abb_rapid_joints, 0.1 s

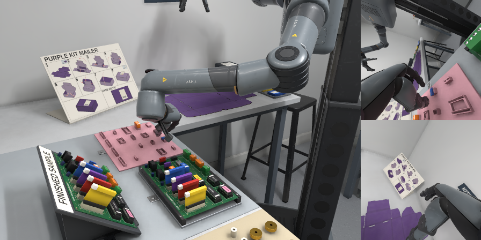R joints 49 74 -17 116 -110 93 -136, 508 -196 1239, 0 0 -100, 100 0 0, 96, tips 17 -13 122, 29 106 123, 6 107 125, -18 107 121. L joints 4 63 -12 85 122 -79 -135, 470 357 899, 44 -40 -80, 46 87 -18, 14, tips 17 -25 124, 25 -67 125, 6 -44 75, -13 -40 67. Torso joints 754. Base. Camera 159 1225 1342, 26 -88 -41, -96 -28 0
T_ROB_R: MoveAbsJ [49.4,74.0,-17.5,116.3,-109.6,93.2,-136.3], vmax, fine, tool0;
T_ROB_R: g_MoveTo 96.0;
T_ROB_R: Set_thumb [16.8,-12.7,121.9];
T_ROB_R: Set_index [29.1,106.0,123.5];
T_ROB_R: Set_middle [5.6,107.0,124.6];
T_ROB_R: Set_ring [-18.0,106.8,121.1];
T_ROB_L: MoveAbsJ [4.2,62.5,-11.6,85.5,121.6,-79.2,-135.2], vmax, fine, tool0;
T_ROB_L: g_MoveTo 14.1;
T_ROB_L: Set_thumb [17.1,-24.8,124.0];
T_ROB_L: Set_index [25.3,-67.2,125.1];
T_ROB_L: Set_middle [5.6,-43.6,74.7];
T_ROB_L: Set_ring [-13.1,-40.0,66.7];
Set_torso [754.0];
Set_base [0.0,0.0,0.0];

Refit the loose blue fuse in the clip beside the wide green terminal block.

T_ROB_R: MoveAbsJ [49.4,74.0,-17.4,116.3,-109.5,93.2,-136.2], vmax, fine, tool0;
T_ROB_L: MoveAbsJ [5.9,61.2,-12.3,82.7,121.3,-82.6,-139.1], vmax, fine, tool0;
T_ROB_L: g_MoveTo 13.8;
T_ROB_L: Set_thumb [17.0,-25.3,124.0];
T_ROB_L: Set_index [25.5,-67.4,125.2];
T_ROB_L: Set_middle [5.6,-43.3,74.5];
T_ROB_L: Set_ring [-13.3,-39.9,66.5];
